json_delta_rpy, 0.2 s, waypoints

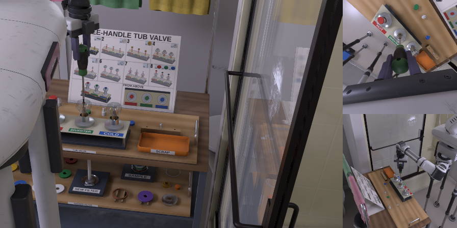R 586 -195 1161, 0 0 -100, 74 -67 -1, 31. Base. Camera -644 -339 1700, 85 -10 -52, -8 -99 7

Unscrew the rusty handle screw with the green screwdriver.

{"arm": {"position": {"x": 0.0, "y": 0.0, "z": 8.0}, "rotation": {"roll": 0.0, "pitch": 0.0, "yaw": -13.5}, "grip": 0.19}, "base": {"forward": -0.1, "left": 0.0, "turn_left": 0.0}}
